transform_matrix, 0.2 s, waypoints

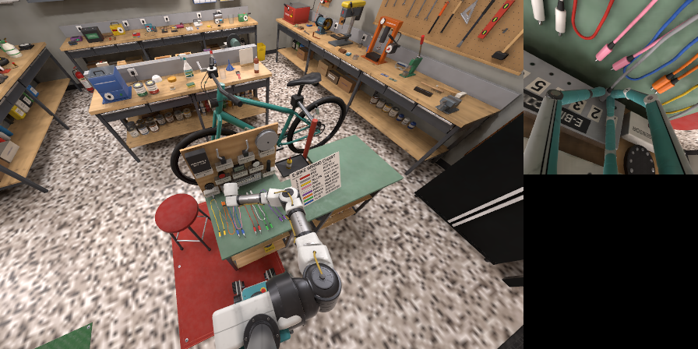R 724 11 43, 49 7 -87, -14 99 0, 4, tips 0 -17 197, 3 2 200, -3 1 199. Base. Camera 13 -27 1167, 57 -17 -80, -30 -95 -1
matrix: -0.861 -0.135 0.490 0.724 -0.116 0.991 0.070 0.011 -0.495 0.003 -0.869 0.043; gripper: 0.004; thumb: 0.000 -0.017 0.197; index: 0.003 0.002 0.200; middle: -0.003 0.001 0.199
base: 0.000 0.000 0.000

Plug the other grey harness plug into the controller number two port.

matrix: -0.861 -0.135 0.490 0.724 -0.116 0.991 0.070 0.011 -0.495 0.003 -0.869 0.045; gripper: 0.046; thumb: 0.000 0.009 0.187; index: -0.035 -0.020 0.176; middle: 0.033 -0.019 0.176
